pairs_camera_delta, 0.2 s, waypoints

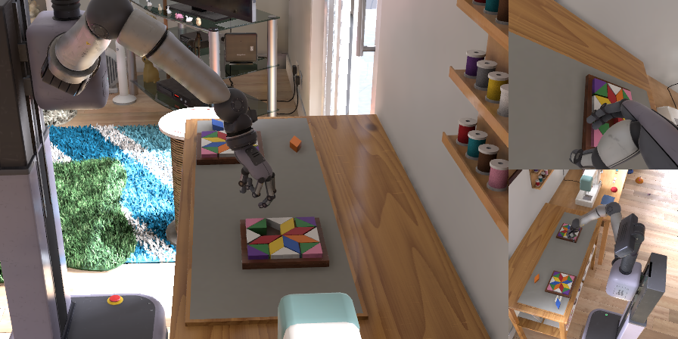R -1 54 1642, -21 80 56, 76 49 -42, 42, tips 13 12 105, 20 67 105, 5 67 105, -8 34 55. Base. Camera 839, -1 -90 -44

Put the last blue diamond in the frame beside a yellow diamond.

position x=-14 y=-33 z=+61 rotation rx=-1.0 ry=-4.7 rz=-4.0 thumb thumb_x=+0 thumb_y=+0 thumb_z=+0 index index_x=+0 index_y=+0 index_z=+0 middle middle_x=+0 middle_y=+0 middle_z=+0 ring ring_x=+0 ring_y=+0 ring_z=+0 | base forward=+0 left=+0 turn_left=+0.0
